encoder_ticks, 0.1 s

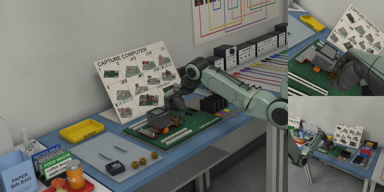R joints -9 10 103 -8 -77 12, 638 78 853, 1 0 -100, 100 -7 1, 14, tips 17 33 149, 24 78 151, 8 54 85, -14 50 75. Torso joints 658. Base. Camera -389 1007 1493, 74 -56 -36, -63 -76 -11
1946,2164,3225,1956,1173,2187,14,17,33,149,24,78,151,8,54,85,-14,50,75,658,0,0,2048

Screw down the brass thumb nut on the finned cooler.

1946,2164,3225,1956,1172,2187,4,2,41,149,38,70,151,8,54,84,-14,50,74,658,0,0,2048
